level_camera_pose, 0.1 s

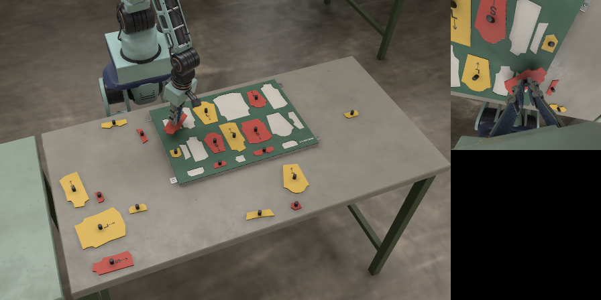R -154 1151 1144, -17 98 11, -56 0 -83, 11. Base. Camera 1222, 1 76 66, 100 -2 0
R462788536483598511444500417011 B500500500

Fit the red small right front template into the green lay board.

R465788545479598505477500403000
